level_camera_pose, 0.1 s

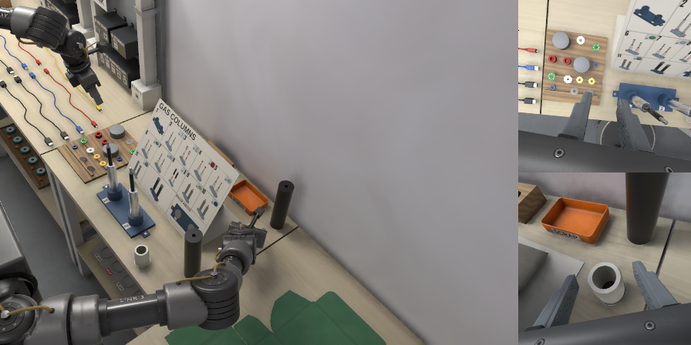R 125 1185 899, 19 65 74, 97 0 -24, 68. L -381 923 1152, 21 97 15, 59 0 -81, 32. Camera 1255, 9 72 69, 99 -13 0
R531796475519565574597500476068 L405731538521597515559500419032

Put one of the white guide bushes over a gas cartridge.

R532803476518564574597500476068
